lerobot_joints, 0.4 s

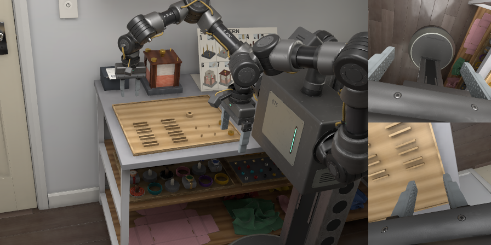R joints -39 141 28 90 -66 37 42, 529 -463 163, 0 0 -100, 100 -8 0, 44. L joints 162 14 -122 117 -46 57 -165, 370 112 307, 0 0 -100, 0 -100 0, 110. Torso joints 568. Base. Camera 896 1039 982, -32 -79 -52, -94 33 8
{"right_j1.pos": -39.2, "right_j2.pos": 140.8, "right_j3.pos": 27.8, "right_j4.pos": 89.7, "right_j5.pos": -65.7, "right_j6.pos": 36.7, "right_j7.pos": 42.2, "right_grip.pos": 40, "left_j1.pos": 161.5, "left_j2.pos": 14.5, "left_j3.pos": -122.4, "left_j4.pos": 116.7, "left_j5.pos": -45.5, "left_j6.pos": 56.5, "left_j7.pos": -164.7, "left_grip.pos": 100, "t1.pos": 568.4, "forward.pos": 0.0, "left.pos": 0.0, "turn_left.pos": 0.0}

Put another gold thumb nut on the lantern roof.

{"right_j1.pos": -41.2, "right_j2.pos": 141.2, "right_j3.pos": 37.6, "right_j4.pos": 100.5, "right_j5.pos": -66.6, "right_j6.pos": 32.1, "right_j7.pos": 77.3, "right_grip.pos": 40, "left_j1.pos": 161.5, "left_j2.pos": 14.5, "left_j3.pos": -122.4, "left_j4.pos": 116.8, "left_j5.pos": -45.5, "left_j6.pos": 56.5, "left_j7.pos": -164.7, "left_grip.pos": 100, "t1.pos": 568.4, "forward.pos": 0.0, "left.pos": 0.0, "turn_left.pos": 0.0}
